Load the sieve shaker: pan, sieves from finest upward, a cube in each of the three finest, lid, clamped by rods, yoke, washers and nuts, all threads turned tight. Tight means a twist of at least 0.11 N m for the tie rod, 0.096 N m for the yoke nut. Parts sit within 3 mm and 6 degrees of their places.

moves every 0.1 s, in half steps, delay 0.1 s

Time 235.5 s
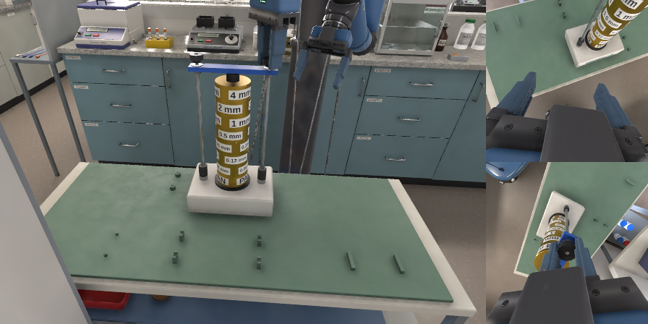C534 R515547409500600500535500406026e510504488 L548566440469582452416500554094e603558527

R500500500500618500500
R500500500500620500500
R500500500499620499500
R500500500499618499500
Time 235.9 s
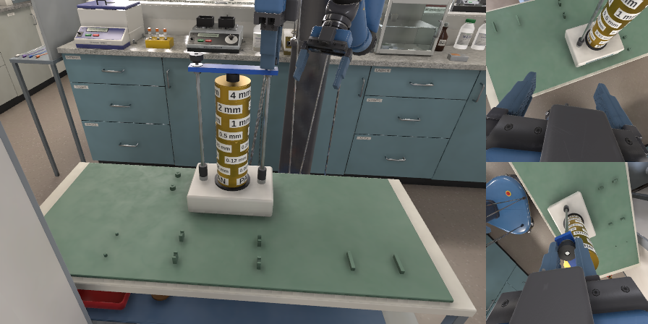C534 R515547409500600500448500415026e509504488 L548566440469582452416500554094e603558527

R500500500500618500500
R500500500500618500500
R500500500500618500500
R500500500500620500500
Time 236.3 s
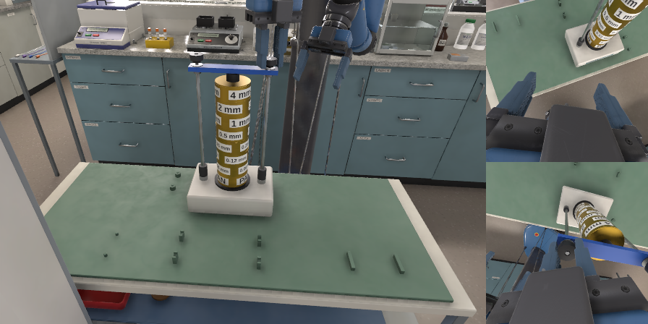C534 R515547409500600500401500487026e510503487 L548566440469582452416500554094e603558527

R500500500499620499500
R500500500499618499500
R500500500500618500500
R500500500500618500500
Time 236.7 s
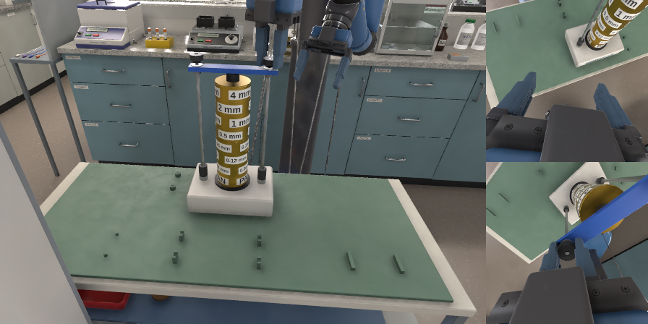C534 R515547409500600500428500570026e510503487 L548566440469582452416500554094e603558527

R500500500497620500500
R500500500497620500500
R500500500499618501500
R500500500499618501500
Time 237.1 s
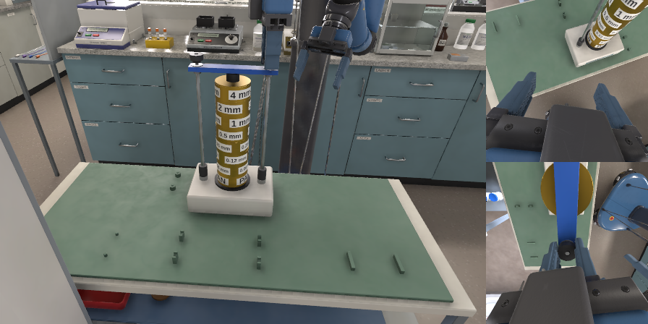C534 R516547409500600500510500599026e510503487 L548566440469582452416500554094e603558527

R500500500497618500500
R500500500497618500500
R500500500499618501500
R500500500499610501511
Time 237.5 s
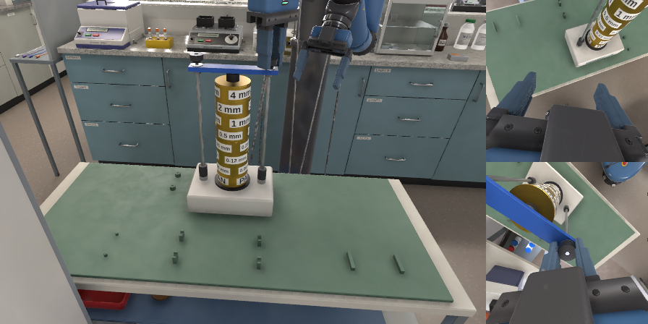C534 R516547409500600500584500554026e510504487 L548566440469582452416500554094e603558527

R500500500499570501500
hold
hold
R500498500500500500500
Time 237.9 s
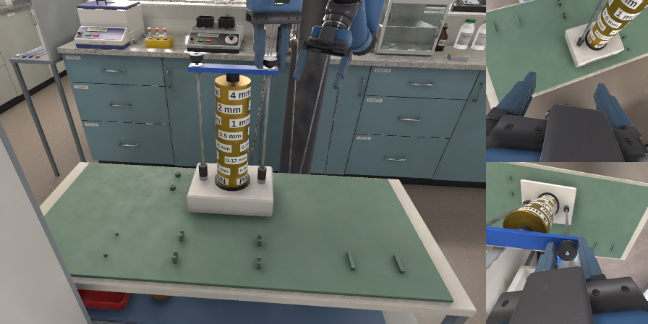C534 R516547409500600500597500526037e510504488 L548566440469582452416500554094e603558527

R500498500
R500498500500492500500
R500500500500450500500
R500500500500406500500
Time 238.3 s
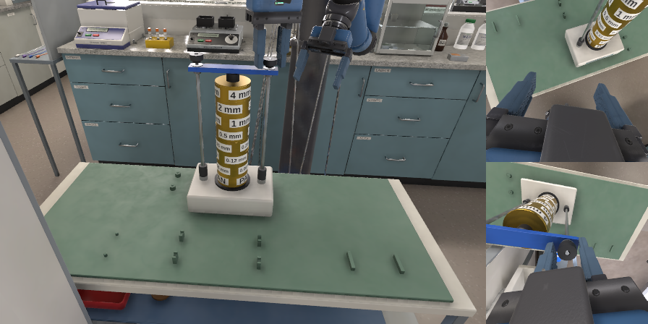C534 R516547409500600500591500541037e510503487 L548566440469582452416500554094e603558527

R499500501499386501500
R499498501499382501500
R501498501501380501500
R500498500501380501500
